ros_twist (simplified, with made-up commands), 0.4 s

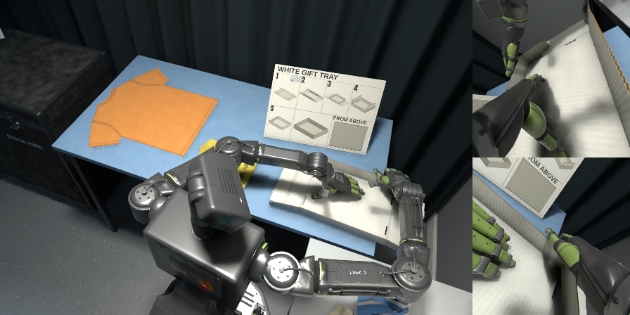R 582 -422 816, 14 3 -99, 97 20 14, 0, tips 64 96 80, 23 83 104, 4 85 111, -13 79 106, -32 69 91. L 472 -274 794, 1 0 -100, -50 87 -1, 96, tips 17 38 104, 21 -132 106, 1 -150 105, -13 -131 104, -31 -125 83. Base. Camera -324 -269 1892, 56 29 -78, 48 -88 1

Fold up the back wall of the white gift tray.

right_twist: {linear: {x: -0.001, y: 0.001, z: 0.001}, angular: {x: 0.00, y: 0.00, z: 0.00}}
right_gripper: {position: 0.000}
right_thumb: {thumb_x: 0.000, thumb_y: 0.000, thumb_z: 0.000}
right_index: {index_x: -0.001, index_y: -0.006, index_z: 0.001}
right_middle: {middle_x: 0.000, middle_y: 0.000, middle_z: 0.000}
right_ring: {ring_x: -0.001, ring_y: -0.003, ring_z: 0.000}
right_little: {little_x: 0.000, little_y: 0.000, little_z: 0.000}
left_twist: {linear: {x: -0.002, y: 0.002, z: -0.001}, angular: {x: 0.00, y: 0.00, z: 0.00}}
left_gripper: {position: 0.096}
left_thumb: {thumb_x: 0.000, thumb_y: 0.000, thumb_z: 0.000}
left_index: {index_x: 0.000, index_y: 0.000, index_z: 0.000}
left_middle: {middle_x: 0.012, middle_y: 0.000, middle_z: 0.001}
left_ring: {ring_x: 0.000, ring_y: 0.000, ring_z: 0.000}
left_little: {little_x: 0.000, little_y: 0.000, little_z: 0.000}
cmd_vel: {linear: {x: 0.000, y: 0.000}, angular: {z: 0.000}}
